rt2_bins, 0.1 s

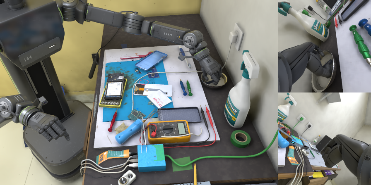R 577 -189 117, 68 14 -71, 70 15 70, 0, tips 18 37 68, 15 40 104, 5 36 62, -8 34 55, -19 33 50. L 731 419 12, 26 12 -96, -91 36 -20, 20, tips 16 -15 90, 14 -58 92, 6 -36 62, -8 -34 56, -18 -33 50. Camera 1048 -332 707, -51 51 -69, 73 68 -5

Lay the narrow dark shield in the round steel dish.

0 128 128 128 128 128 128 255 128 128 128 128 128 128 128 128 128 128 128 128 128 128 128 128 128 131 128 128 128 197 127 126 128 128 128 128 128 128 128 128 128 128 128 128 128
